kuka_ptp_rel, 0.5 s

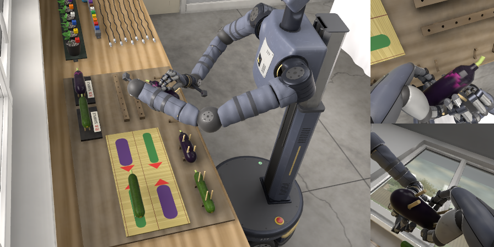R joints 20 46 -64 102 -123 -48 155, 507 -89 919, 82 56 -15, 7 16 98, 46, tips 15 15 124, 24 76 125, 7 76 125, -10 43 56, -22 41 51. L joints 64 6 -60 53 96 -101 78, 496 -56 912, -80 -58 -18, -18 -5 98, 41, tips 15 -16 124, 24 -72 126, 7 -72 125, -9 -40 59, -21 -39 53. Torso joints 679. Base. Camera 653 1295 2042, -13 -71 -69, -99 12 6

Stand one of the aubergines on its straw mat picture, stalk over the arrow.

R: PTP_REL {A1 -6.10, A2 9.32, A3 0.55, A4 8.94, A5 1.65, A6 -3.35, A7 -2.20}
R: GRIP(79.5)
R: SET_thumb({thumb_x -0.1, thumb_y -14.8, thumb_z 0.0})
R: SET_index({index_x 0.0, index_y 16.0, index_z 0.1})
R: SET_middle({middle_x 0.0, middle_y 16.0, middle_z 0.0})
R: SET_ring({ring_x 0.2, ring_y -2.8, ring_z 7.5})
R: SET_little({little_x 0.5, little_y -1.6, little_z 6.3})
L: PTP_REL {A1 0.00, A2 0.79, A3 -0.10, A4 1.19, A5 -0.42, A6 0.07, A7 -0.04}
L: GRIP(26.6)
L: SET_middle({middle_x -0.6, middle_y 0.9, middle_z -0.7})
L: SET_ring({ring_x -0.8, ring_y -1.5, ring_z -1.8})
L: SET_little({little_x -0.4, little_y -1.1, little_z -1.2})
